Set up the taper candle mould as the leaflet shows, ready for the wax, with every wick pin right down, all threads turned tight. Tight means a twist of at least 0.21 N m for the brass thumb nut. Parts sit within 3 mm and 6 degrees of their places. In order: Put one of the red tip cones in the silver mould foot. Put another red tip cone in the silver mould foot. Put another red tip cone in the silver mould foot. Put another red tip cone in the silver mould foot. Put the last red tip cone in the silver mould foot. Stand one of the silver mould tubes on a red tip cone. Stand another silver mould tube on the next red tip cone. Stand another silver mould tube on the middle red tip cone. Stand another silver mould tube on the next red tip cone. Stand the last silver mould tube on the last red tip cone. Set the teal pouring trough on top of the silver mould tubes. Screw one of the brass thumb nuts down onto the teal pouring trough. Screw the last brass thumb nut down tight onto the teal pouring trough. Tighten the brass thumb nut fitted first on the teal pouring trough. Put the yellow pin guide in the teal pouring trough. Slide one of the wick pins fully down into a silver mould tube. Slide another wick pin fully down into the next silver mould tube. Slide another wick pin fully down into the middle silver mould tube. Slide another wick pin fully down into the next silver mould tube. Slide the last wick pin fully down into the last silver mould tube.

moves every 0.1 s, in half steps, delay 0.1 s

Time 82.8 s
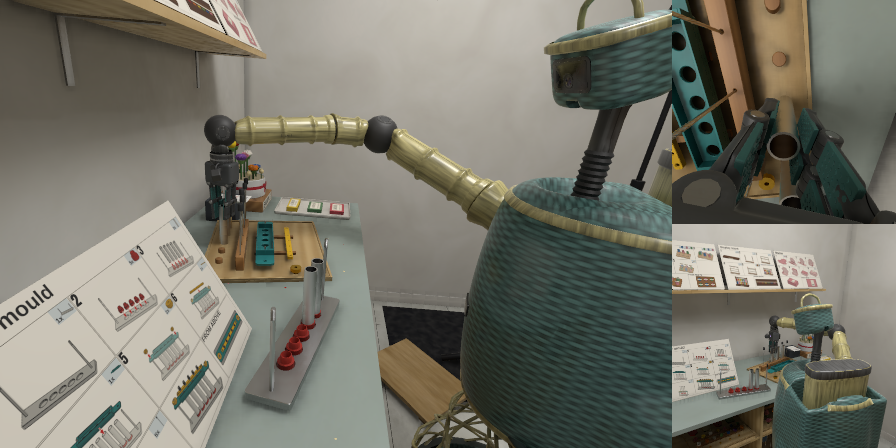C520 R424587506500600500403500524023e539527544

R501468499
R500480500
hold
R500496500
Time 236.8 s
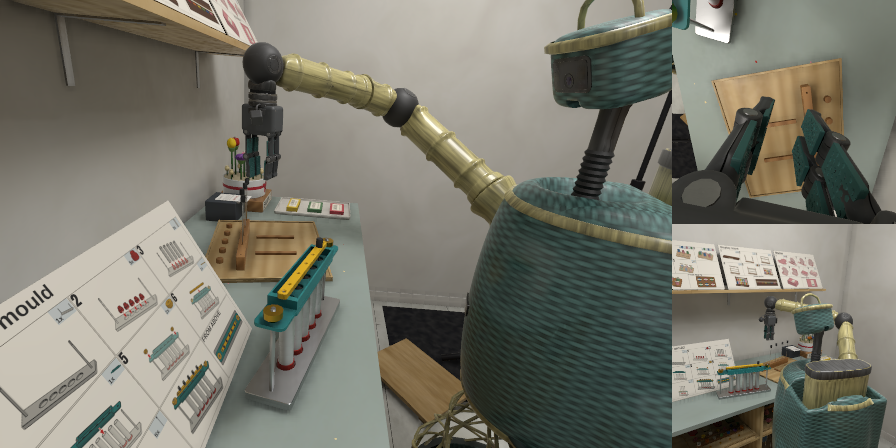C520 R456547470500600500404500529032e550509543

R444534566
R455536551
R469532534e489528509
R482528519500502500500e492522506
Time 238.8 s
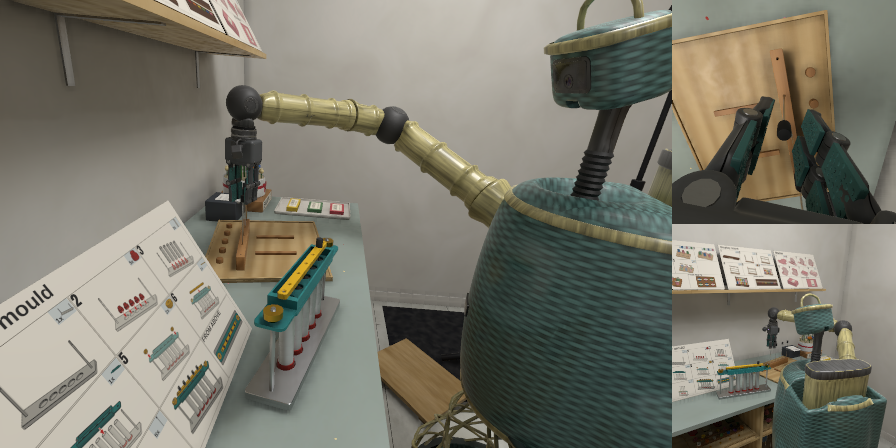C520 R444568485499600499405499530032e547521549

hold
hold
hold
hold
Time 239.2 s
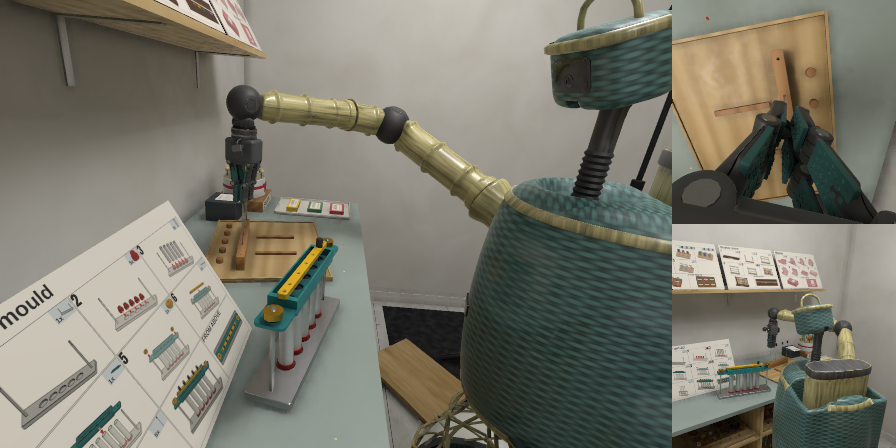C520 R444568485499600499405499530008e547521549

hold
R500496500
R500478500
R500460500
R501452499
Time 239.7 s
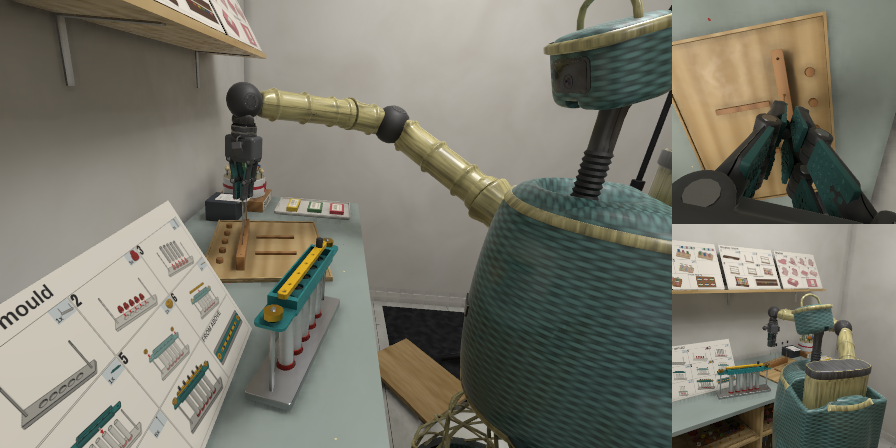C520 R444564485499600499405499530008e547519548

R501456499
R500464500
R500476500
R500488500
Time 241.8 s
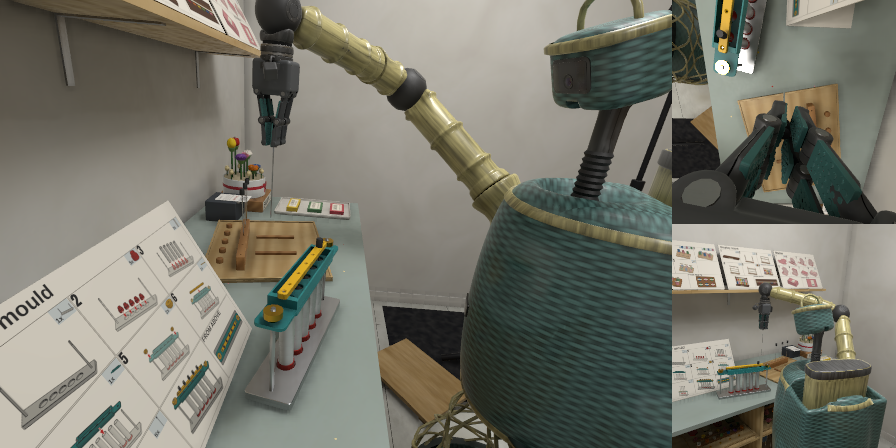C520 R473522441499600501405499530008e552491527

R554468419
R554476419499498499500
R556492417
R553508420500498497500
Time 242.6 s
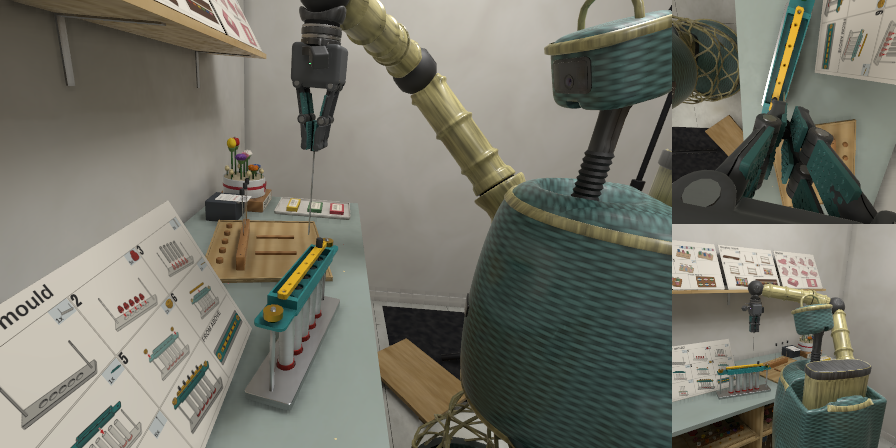C520 R494521410500600501404500528008e551483514

R503516494
hold
hold
hold
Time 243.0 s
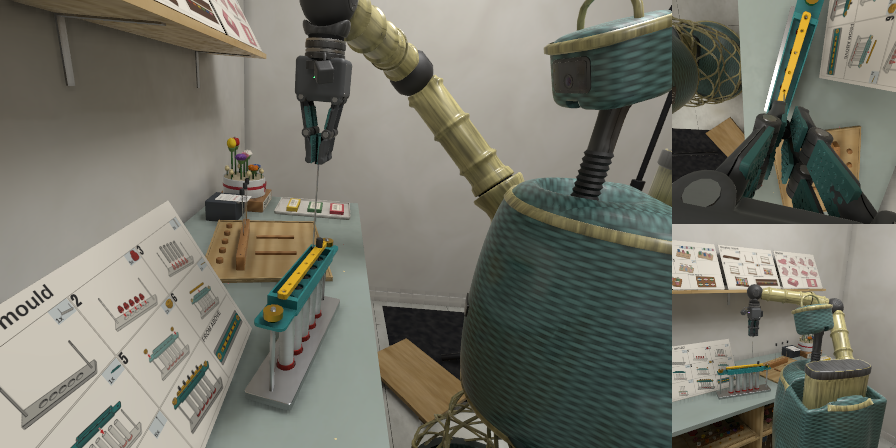C520 R495524409501600501404500527008e550484514

R500510500
R501516499
R501518499
R501514499
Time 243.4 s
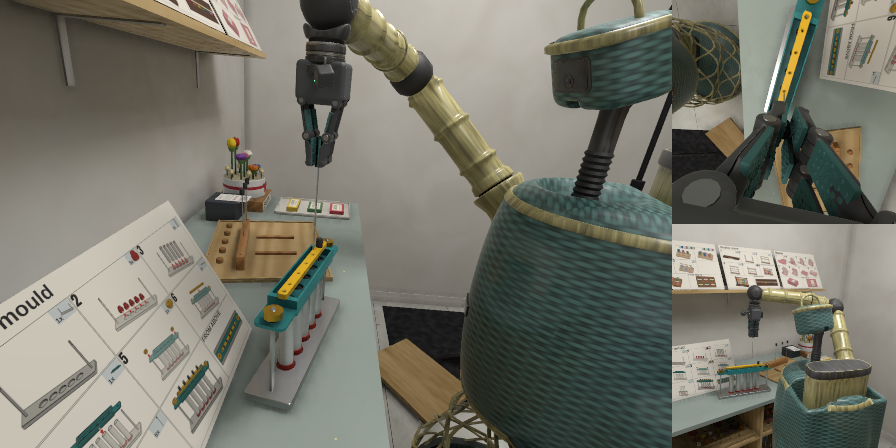C520 R495526409501600501404500528008e550484515

R500512500
R500510500
R500510500
R500510500
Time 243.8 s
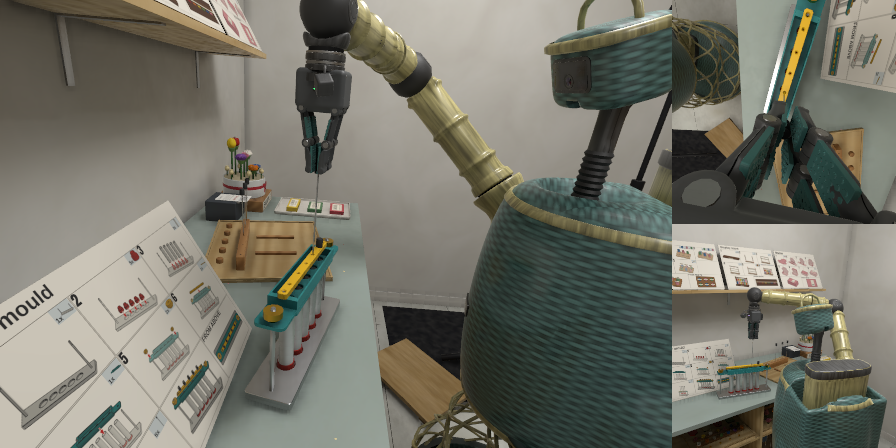C520 R495529409501600501404500527008e549485515

hold
R500502500
hold
R501500499
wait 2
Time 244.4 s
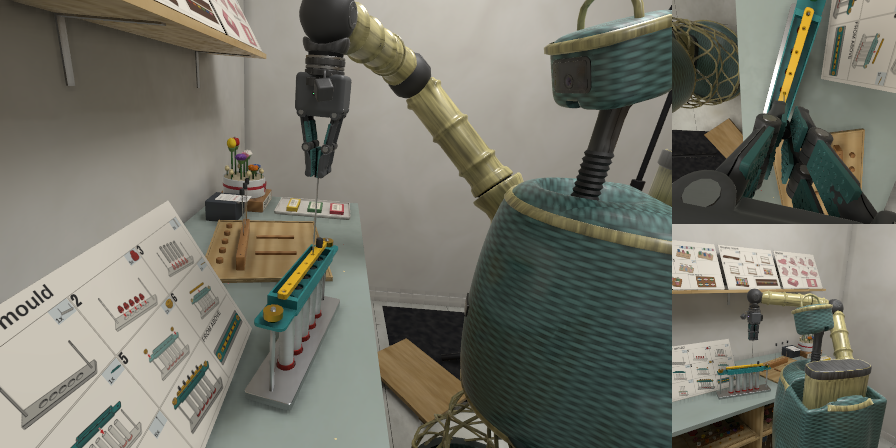C520 R495530409501600501404500527008e549485515

hold
R501500499
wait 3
R500526500
R500554500
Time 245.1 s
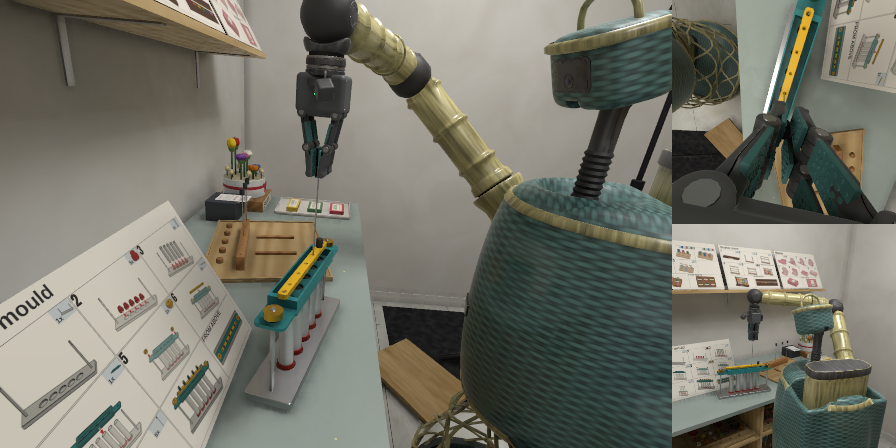C520 R495532409501600501404500527008e549486516

R500576500
R500584500
R501588499
R500588500
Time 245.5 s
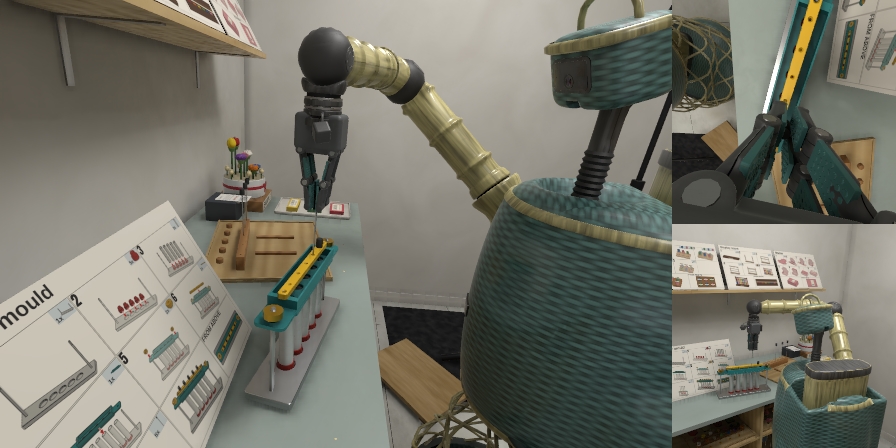C520 R495550409501600501404500527008e545491518

R500578500
R500564500
R501546499
R501536499
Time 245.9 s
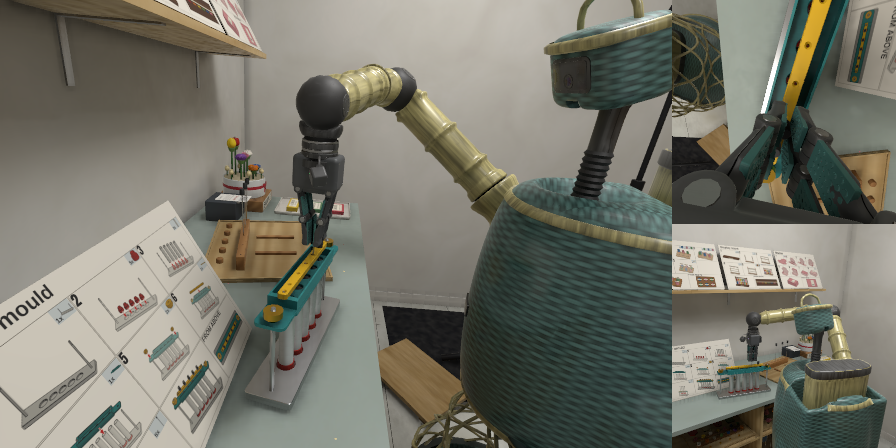C520 R495564409501600501404500528008e541496519

R501528501
R501520501
R503510500
hold
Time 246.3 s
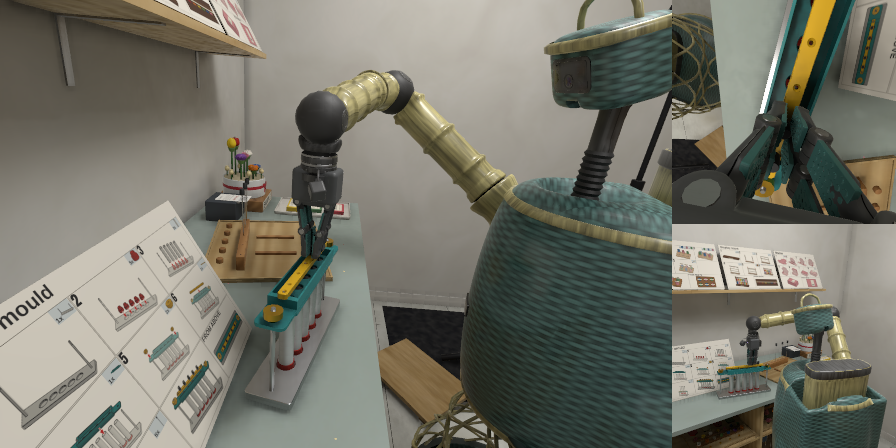C520 R495568409500600501404500528008e540497520

hold
R503506500500500500515
hold
R500500500
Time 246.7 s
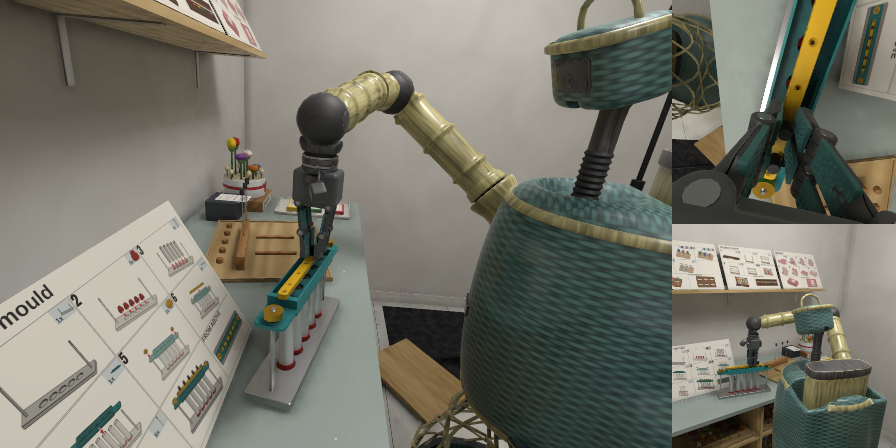C520 R495569409500600501404500528023e540497520

hold
hold
hold
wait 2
R500472500
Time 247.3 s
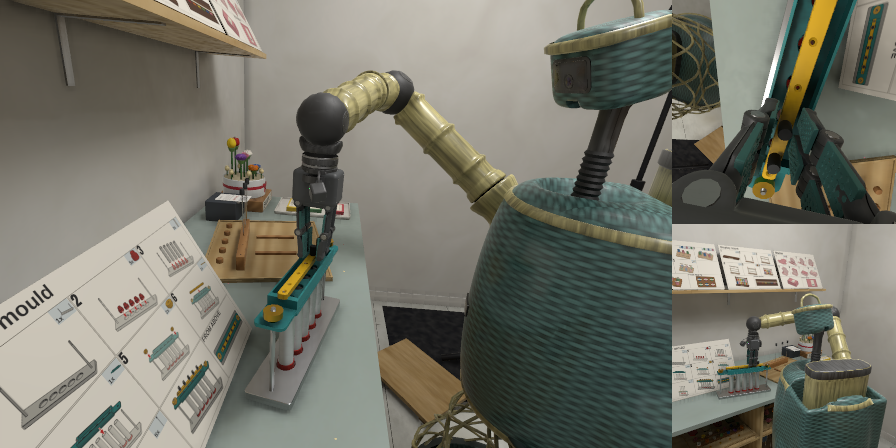C520 R495568409500600501404500528023e540497520

R497446506
R486434526
R472440548500502500509
R458454571
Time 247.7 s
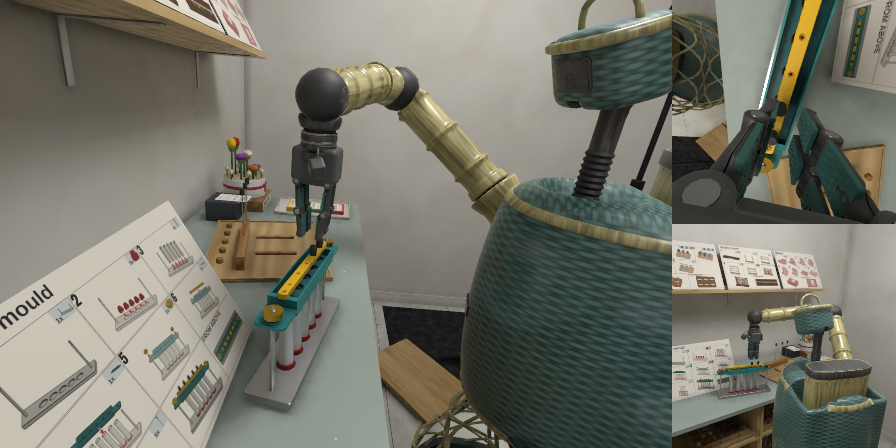C520 R492556414500600501404500528026e545494523

R453466583501502501500
R450474588
R450476591503502500500
R449480590
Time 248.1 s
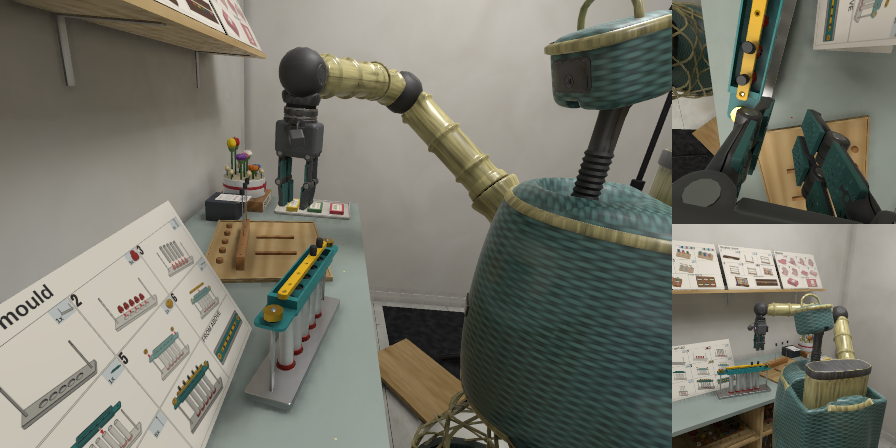C520 R481549433500600501404500529032e550497532

R449484590e510526538
R446490590
R445492591
R446494590
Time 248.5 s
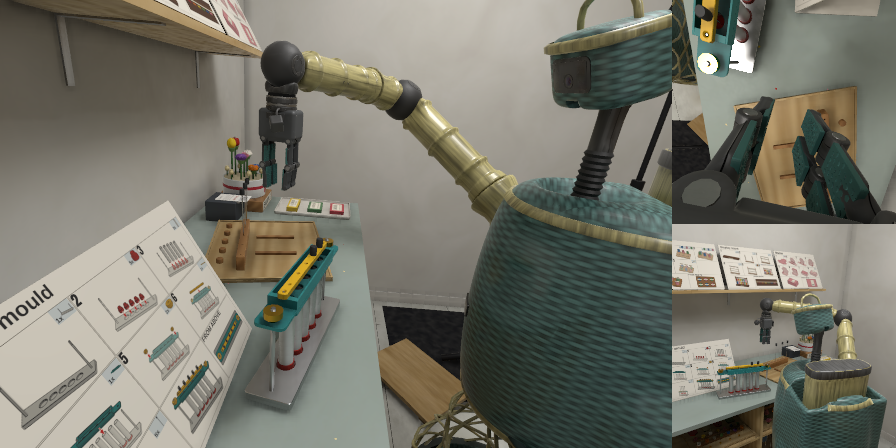C520 R470546453500600501404500529032e552503540

R446496590
R446498590
R445500591
R446508590500502500500
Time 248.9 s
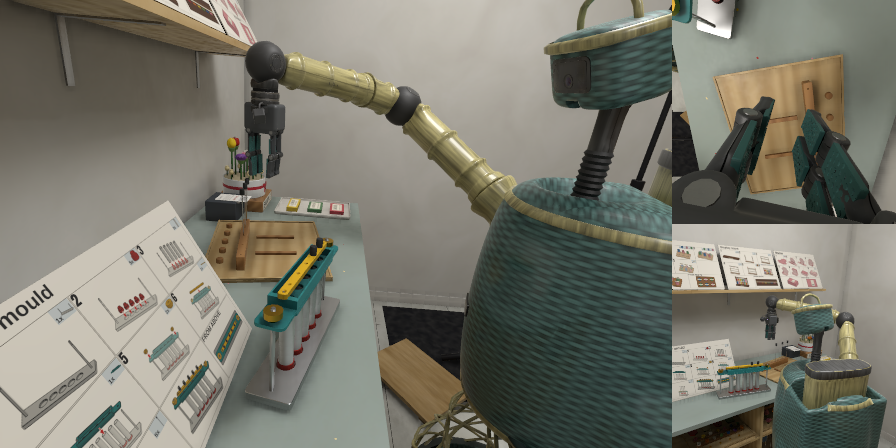C520 R458545472500600501404500529032e553507544

R447516588
R449524587
R450528583
R456534571501502501500
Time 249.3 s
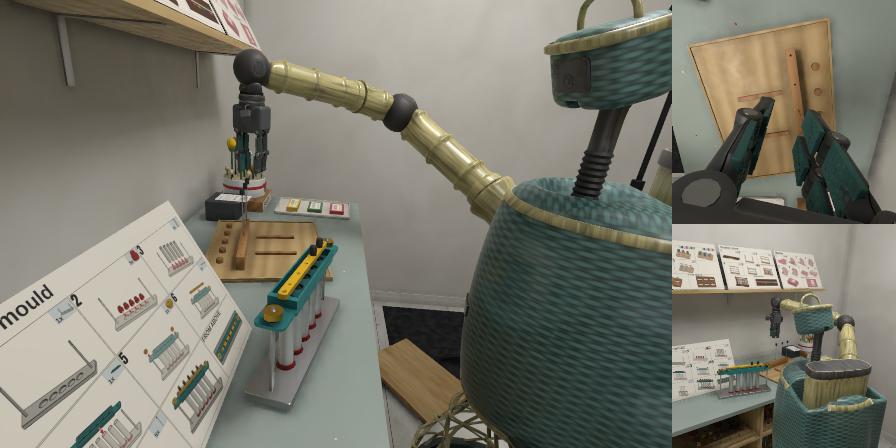C520 R447549491501600500405501530032e551513547

R465534556
R476530536
R488526519
R494516506
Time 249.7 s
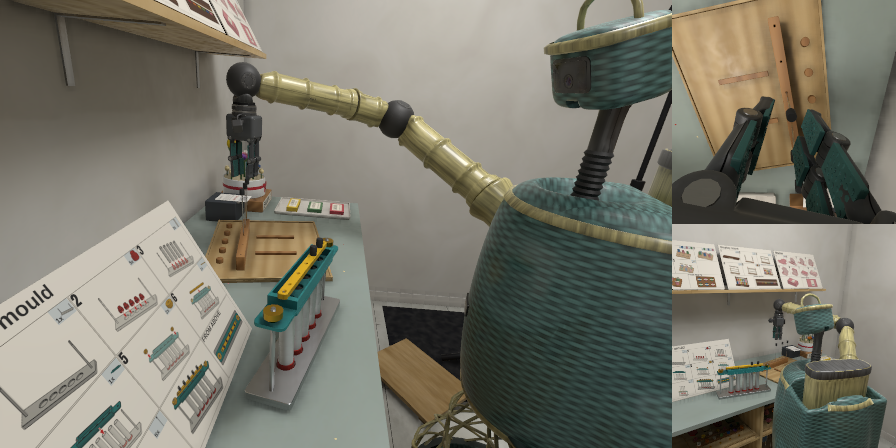C520 R441556500500600500405500531032e550517549

hold
hold
R494518500499500496500
R489538500497500494500
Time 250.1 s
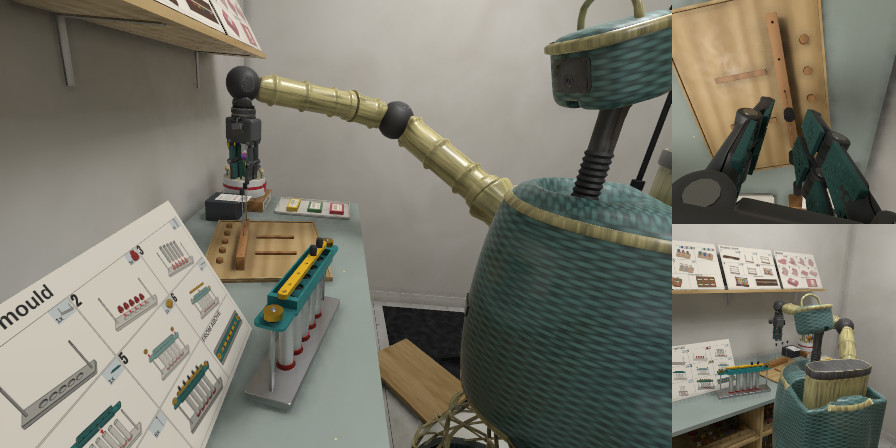C520 R441558500501600500405501531032e549518549

R489544500499500496500
R497536500
R501526499
R501522499
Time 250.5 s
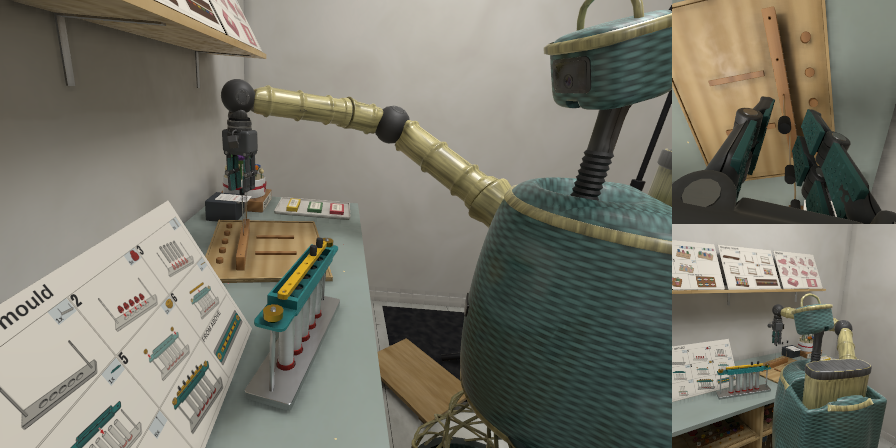C520 R439566501503600499405503531032e548521549

R500514500
hold
hold
R501498499500500500468
hold
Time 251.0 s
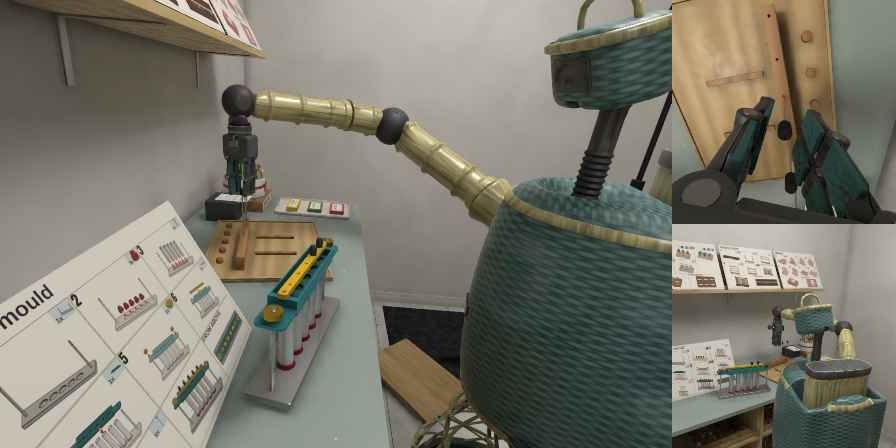C520 R439568501503600499405503531032e548522550

hold
hold
hold
hold
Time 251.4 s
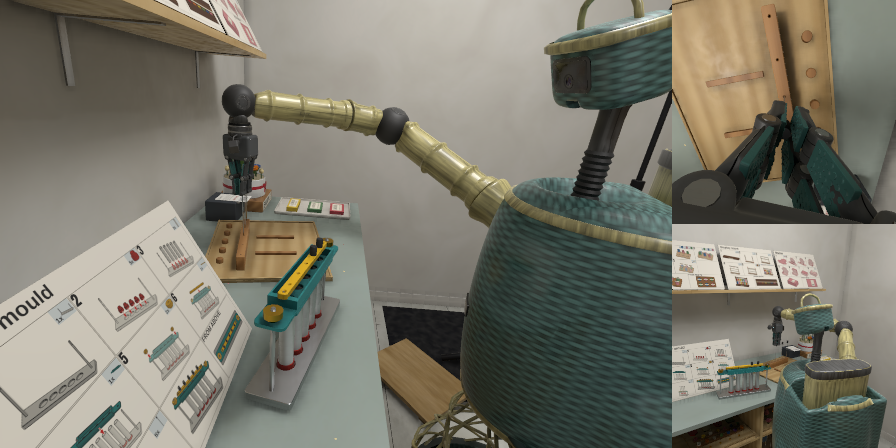C520 R440568501503600499405503531008e548522550

R499490499
R499470499
R499454499
R499452499
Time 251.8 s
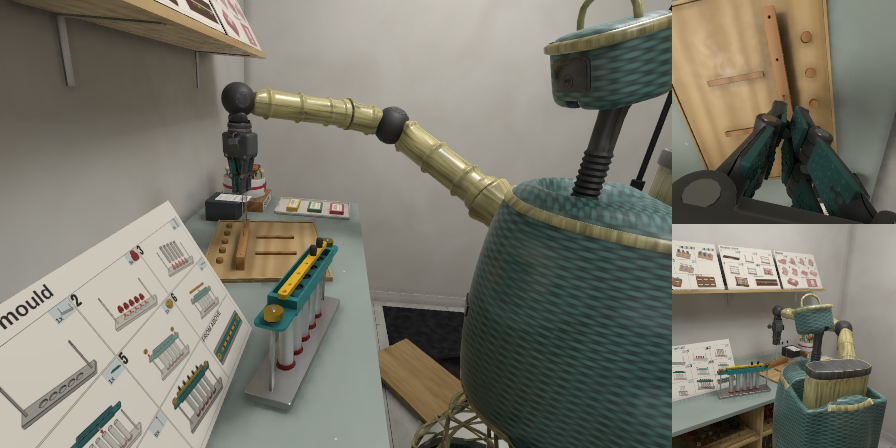C520 R439564501503600499405503531008e548520548

R499460499
R500468500
R500480500
hold
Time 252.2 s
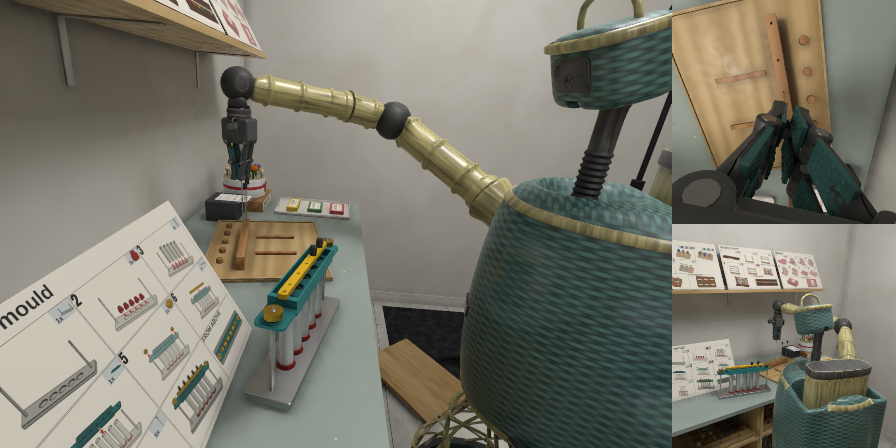C520 R439556501503600499405503531008e548517547

hold
R500500500
hold
R506486491
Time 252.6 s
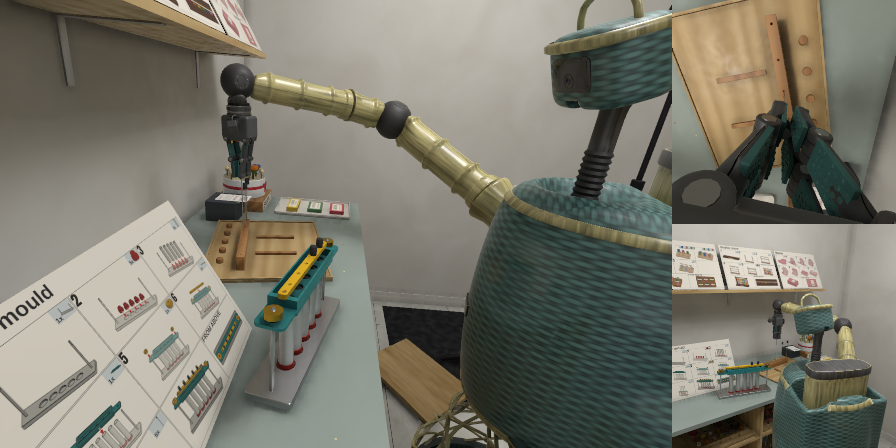C520 R439555501503600499405503531008e548517547

R512462479e503488494
R526448456
R544452432501498501500
R555460414
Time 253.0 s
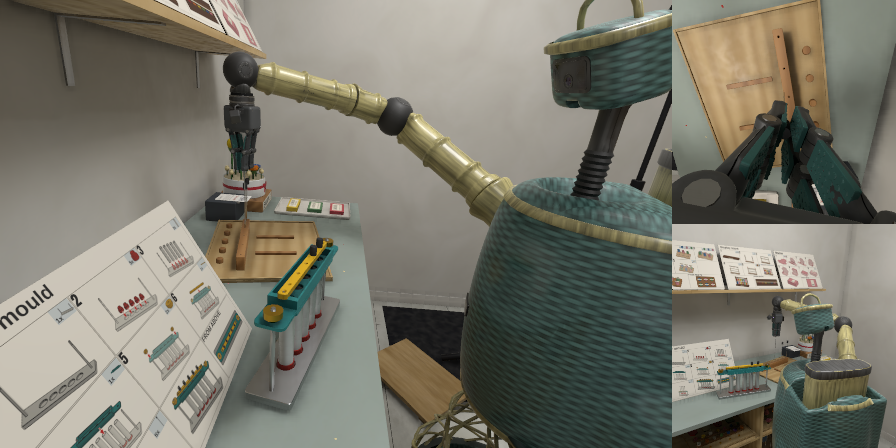C520 R445547492502600500405502530008e550512545

R560468410500500503500
R557472410
R555472409
R553468406499498499500
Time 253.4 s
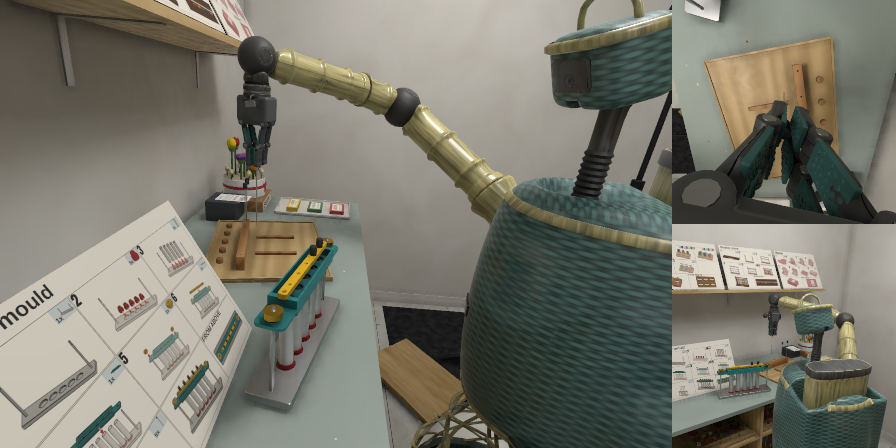C520 R457540473500600500405500530008e553505543

R553464406
R550458409
R548456410
R545456407500498497500
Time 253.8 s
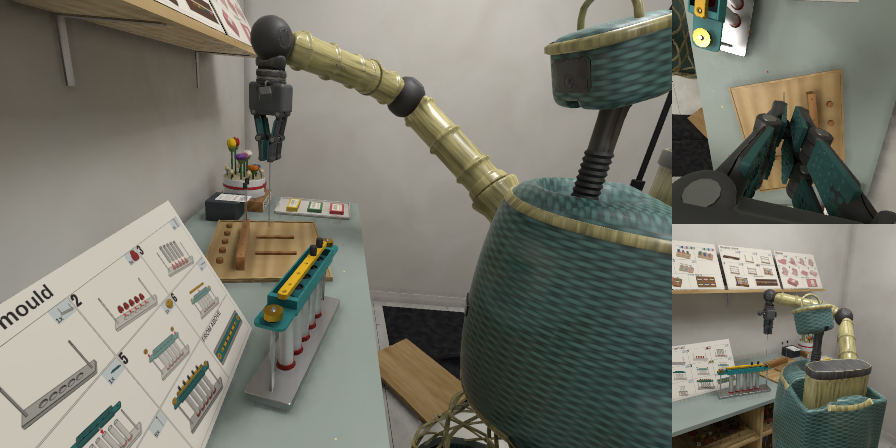C520 R468532453501600500405500530008e553497536

R544458406
R543460405
R541460406
R538458406499500501500e491470446
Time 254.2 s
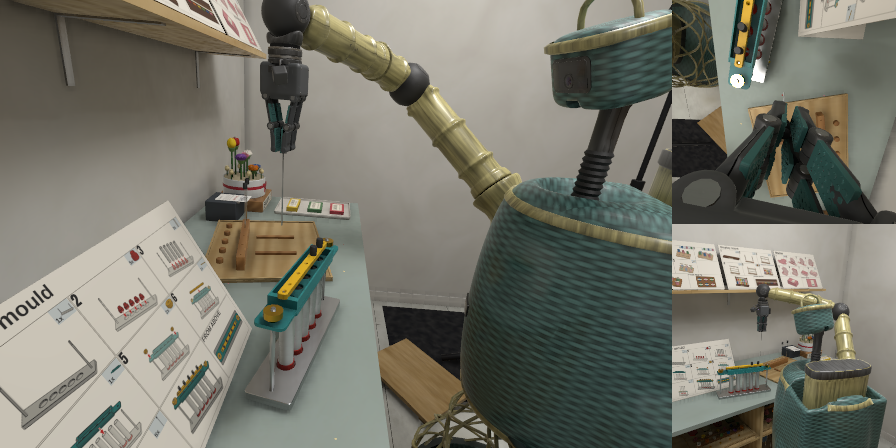C520 R478523433502600501404501529008e552489524

R538460403499498501500
R540472402
R540488402500498500500
R538506409
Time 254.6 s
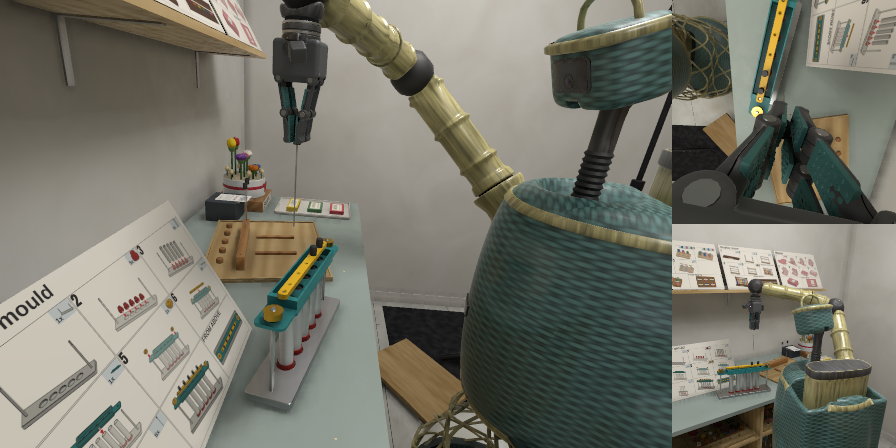C520 R486517412501600501404500528008e550482511

R533520423
R525528446
R514530469
R505524486
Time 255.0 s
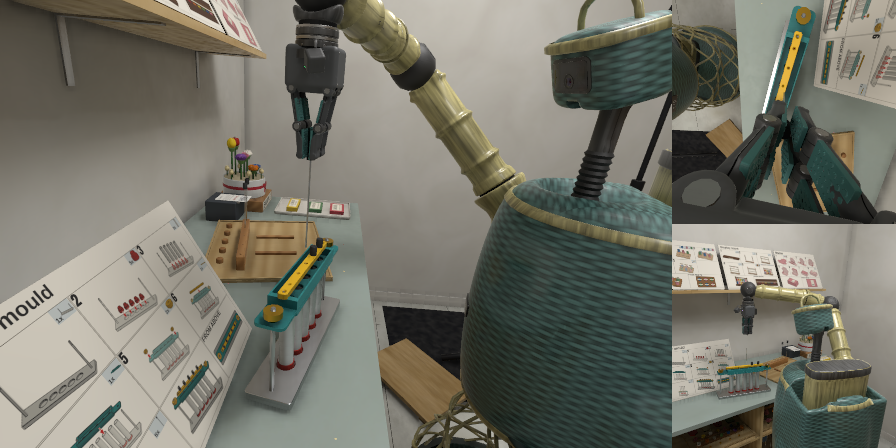C520 R492522399501600501404500528008e548481504

hold
hold
hold
hold
hold
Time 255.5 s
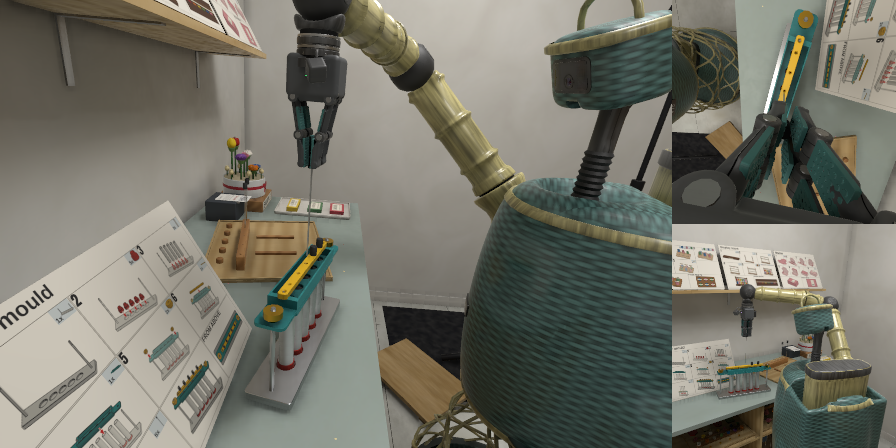C520 R492524399501600501404501528008e548481505

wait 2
R500508500
R500516500499498501500
R500518500
R501514501
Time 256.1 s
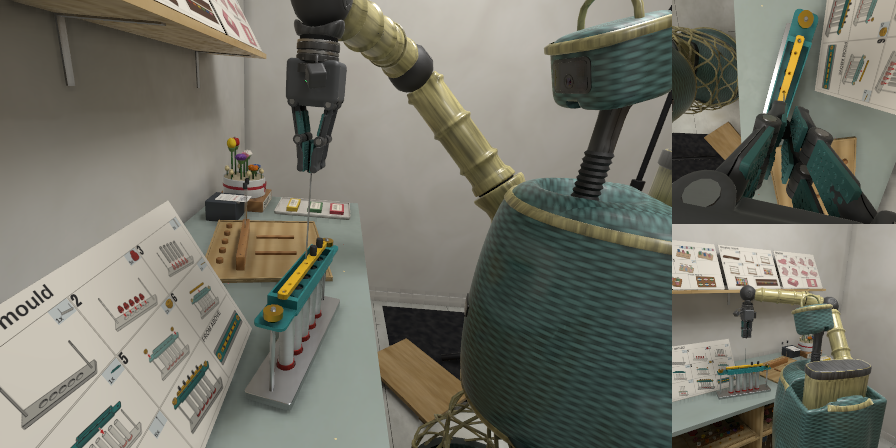C520 R492527399500600500404500527008e547482506

R500512500
R500510500
R500510500
R500510500
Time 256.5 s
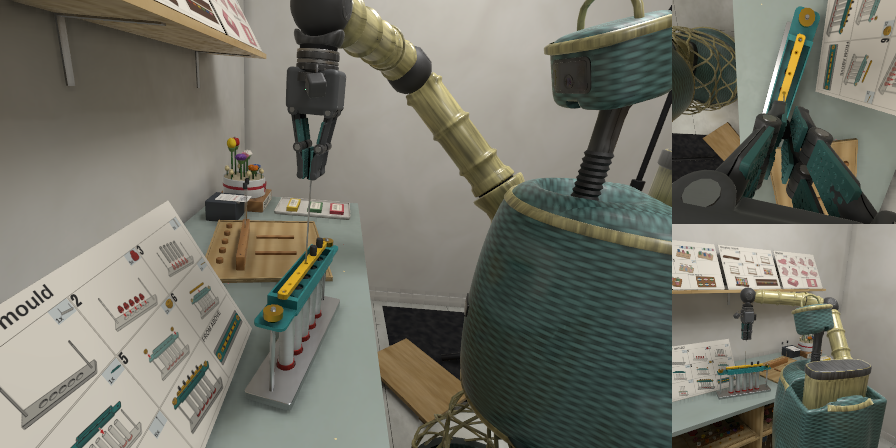C520 R492529399500600500404500527008e547483506

hold
hold
hold
R501524499
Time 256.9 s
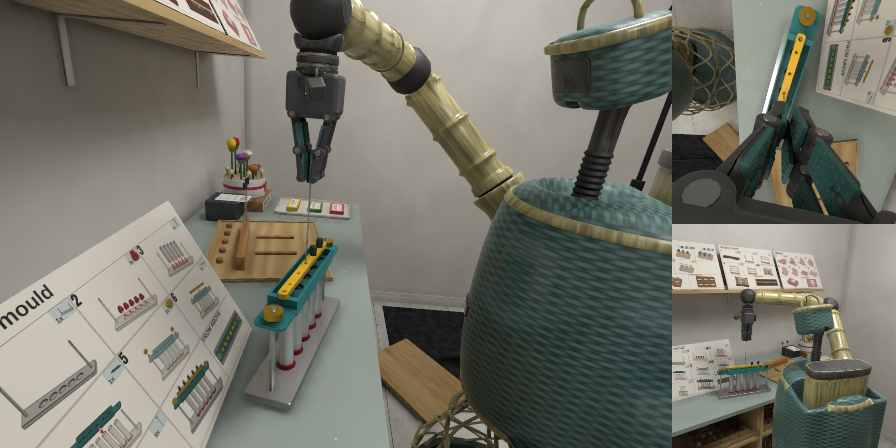C520 R492530399500600500404500527008e546483506

R501552499
R500576500
R500586500
R500590500
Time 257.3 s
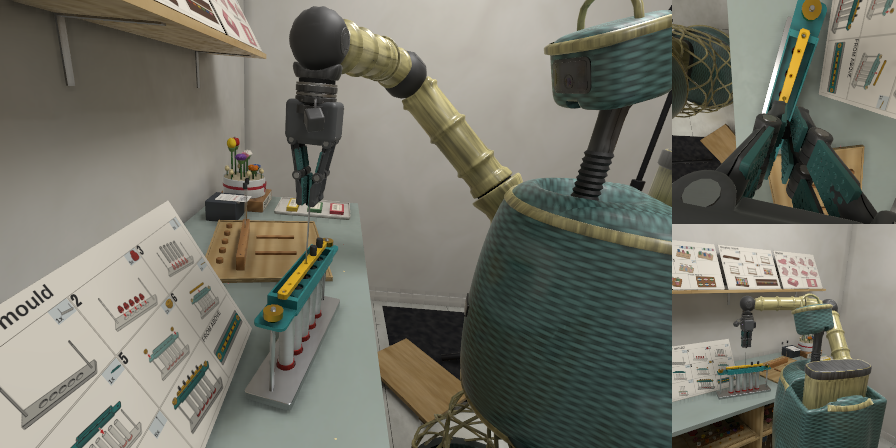C520 R492545399500600501404500527008e543487508

R500588500
R500578500
R501564499
R503548500
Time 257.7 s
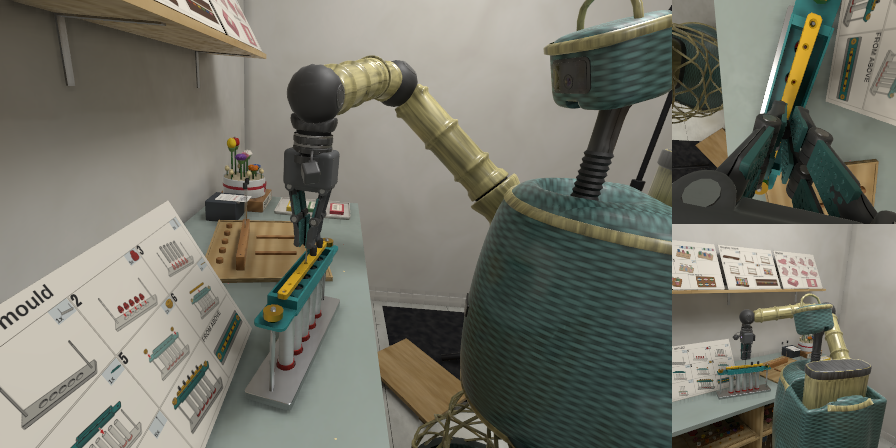C520 R492562399500600501404500527008e539492510

R500536500
R501526501
R500520500
R500510500
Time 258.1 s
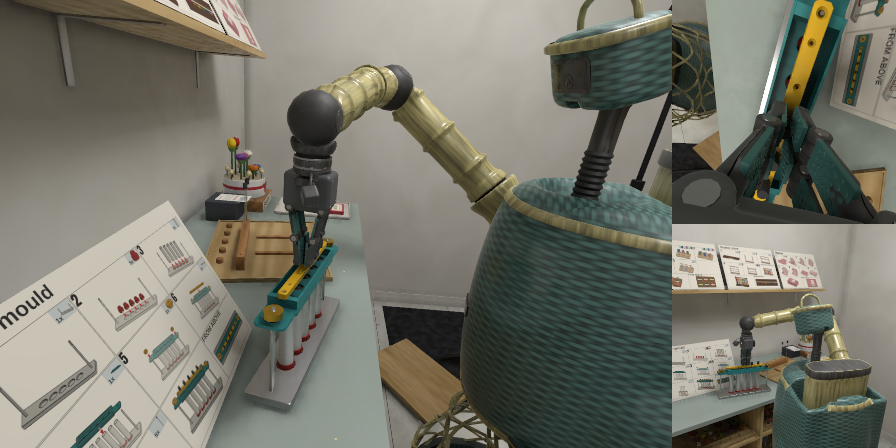C520 R492568399500600500404500527008e537494510

hold
hold
R500506500500500500515
hold
hold
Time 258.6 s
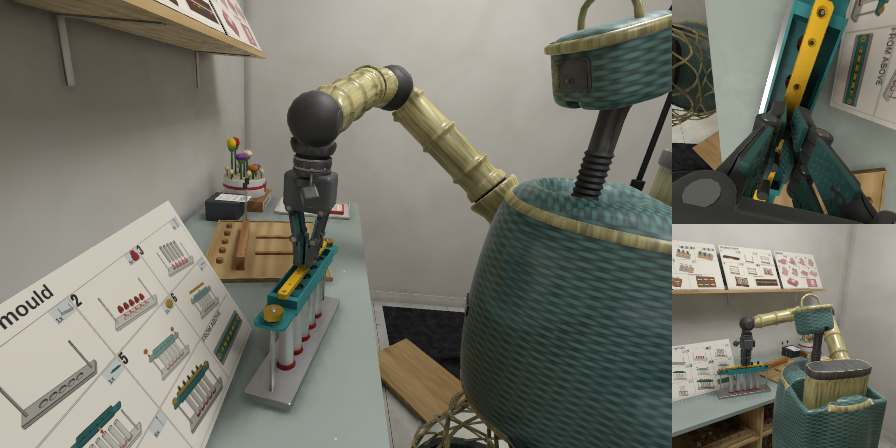C520 R492568399500600500404500527022e537495510

hold
hold
hold
hold
R500470500
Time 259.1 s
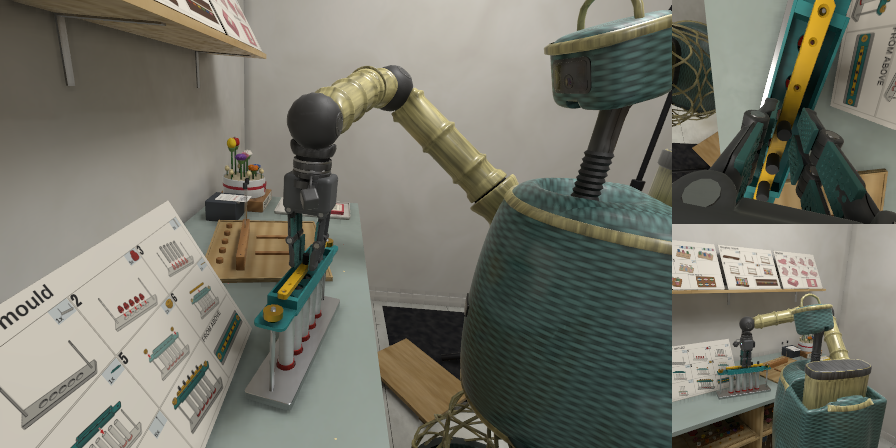C520 R492568399500600500404500527023e537494510

R497442506500500500509
R490432527
R478440551501502501500
R467450574
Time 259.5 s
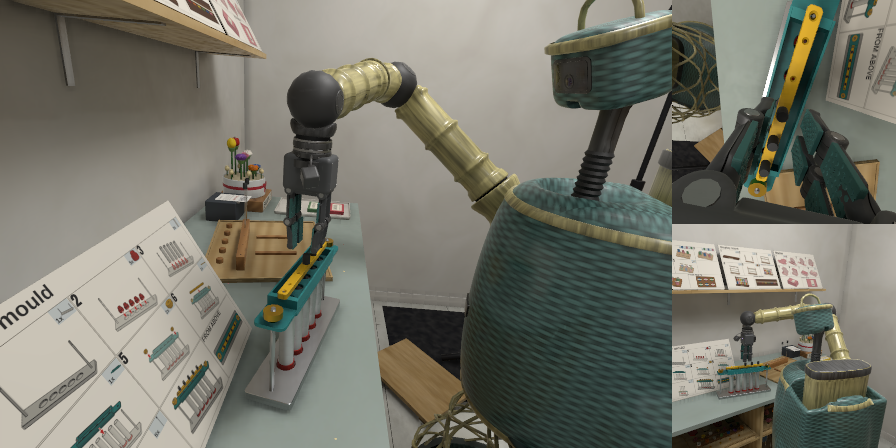C520 R490557403500600500404500527032e542491514

R460462587501502499500
R457474592
R457482595
R457486595
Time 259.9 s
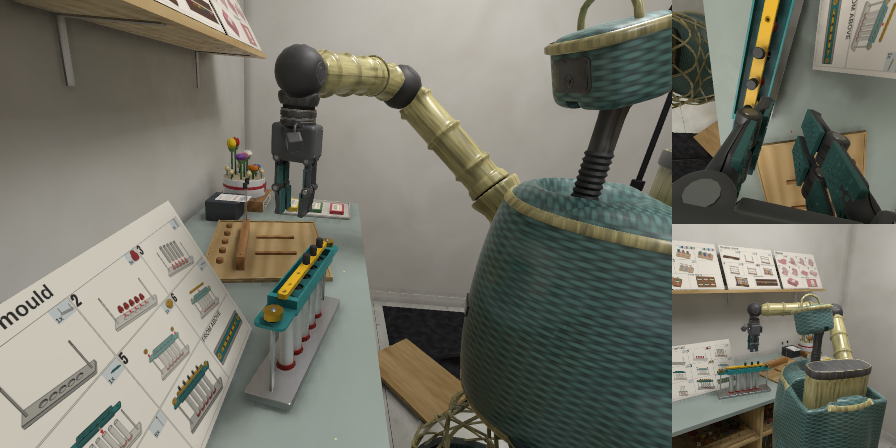C520 R482549422500600500404500528032e547495525

R457490595
R455494595
R456494594501502501500
R457494595
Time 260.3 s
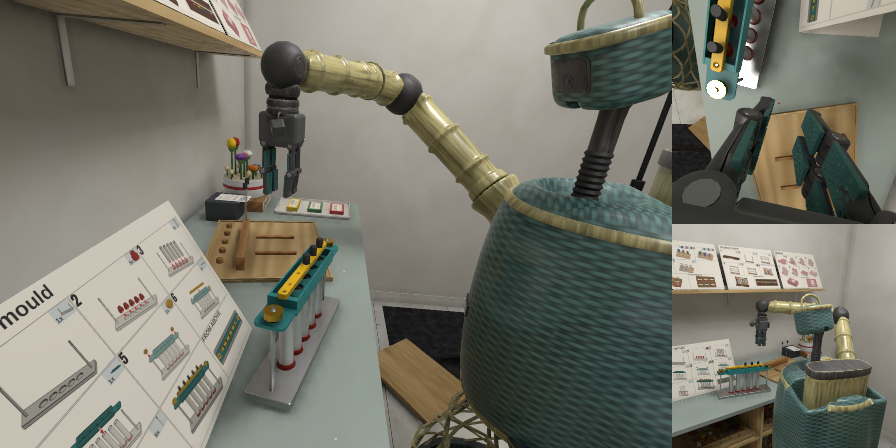C520 R472547443500600500404500528032e551499535

R456494597
R456494597
R457494595
R457496595
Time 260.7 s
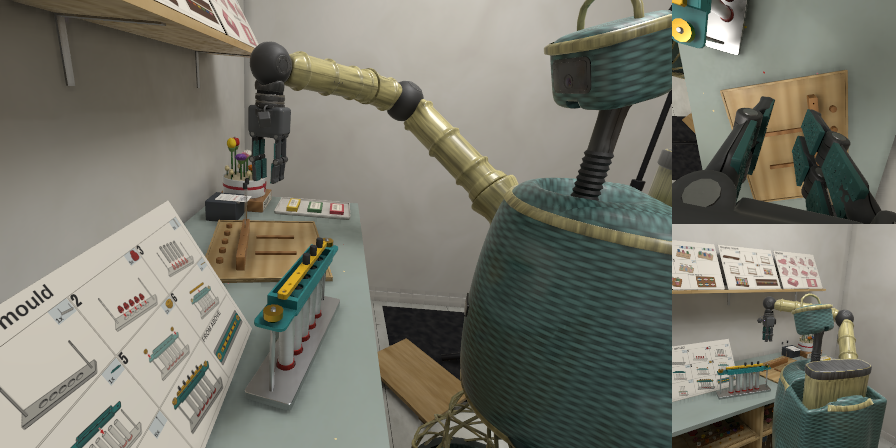C520 R463546464500600500404500529032e554504543

R457498595
R456498594
R456498594501502501500
R457502595
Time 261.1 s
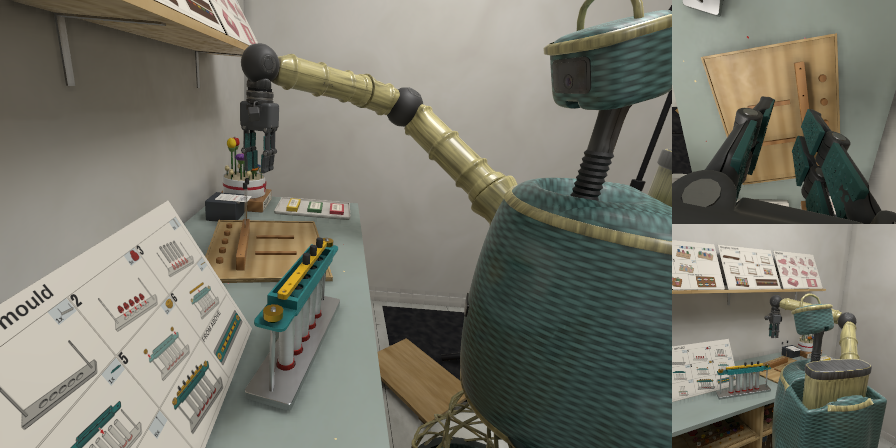C520 R453545485500600500404500529032e555508547

R457510595
R457520590
R459528585500502500500
R464534571
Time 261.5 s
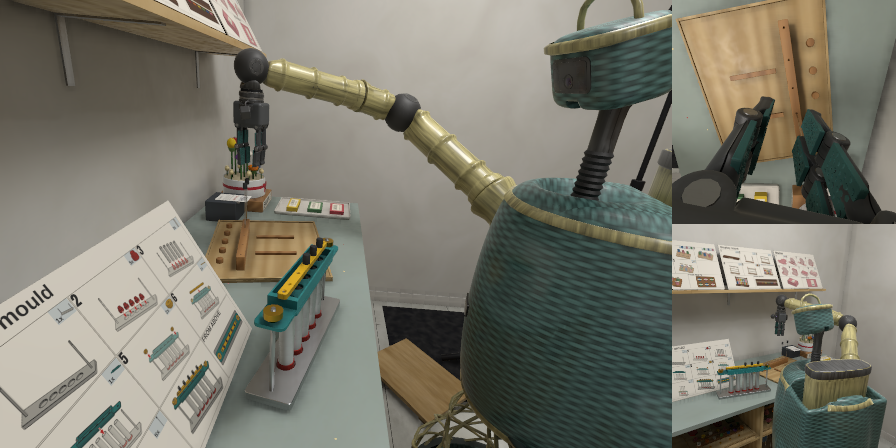C520 R444548505500600500405500530032e554513550

R472538557
R482534536
R489528517
R494514506
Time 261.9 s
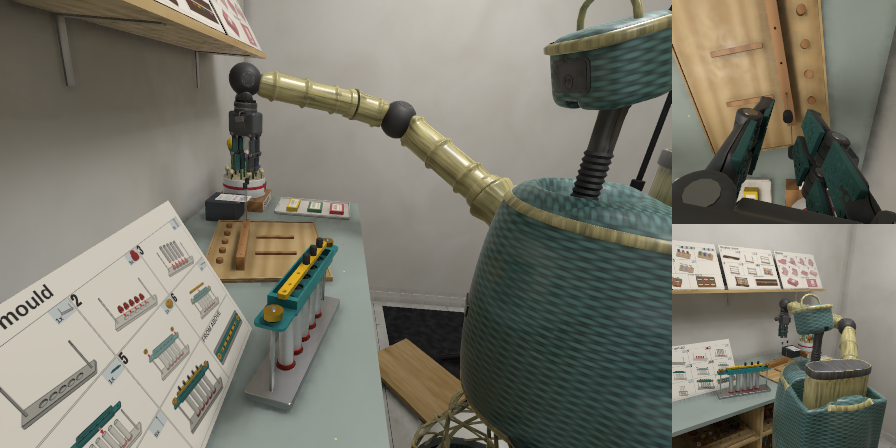C520 R439555516500600499405500530032e552518551

hold
hold
hold
hold
